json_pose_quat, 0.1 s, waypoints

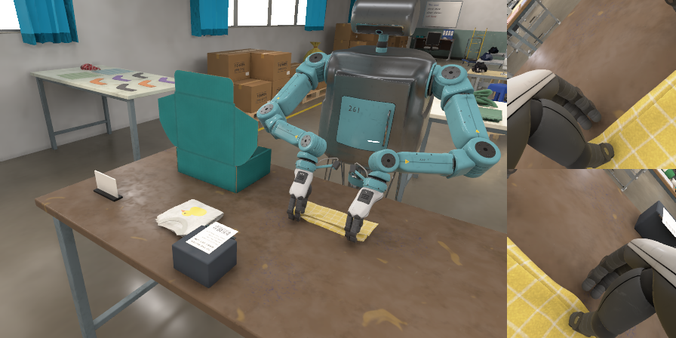R 551 -41 820, -4 0 -100, 100 6 -4, 30, tips 15 24 124, 21 69 125, 4 69 126. L 551 137 820, -4 0 -100, -100 5 4, 30, tips 15 -24 124, 21 -69 126, 4 -69 125. Base. Camera 1413 339 1395, -76 -50 -42, -56 83 3
{"right": {"position": [0.551, -0.041, 0.820], "rotation": [0.016, -0.687, -0.726, 0.014], "gripper": 0.030, "thumb": [0.015, 0.024, 0.124], "index": [0.021, 0.069, 0.125], "middle": [0.004, 0.069, 0.126]}, "left": {"position": [0.551, 0.137, 0.820], "rotation": [0.015, 0.689, -0.725, -0.012], "gripper": 0.030, "thumb": [0.015, -0.024, 0.124], "index": [0.021, -0.069, 0.126], "middle": [0.004, -0.069, 0.125]}, "base": [0.000, 0.000, 0.000]}

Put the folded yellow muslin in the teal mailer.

{"right": {"position": [0.557, -0.041, 0.820], "rotation": [0.022, -0.687, -0.726, 0.024], "thumb": [0.015, 0.024, 0.125], "index": [0.021, 0.069, 0.126]}, "left": {"position": [0.557, 0.137, 0.820], "rotation": [0.022, 0.688, -0.725, -0.019], "gripper": 0.032, "index": [0.021, -0.070, 0.126]}}
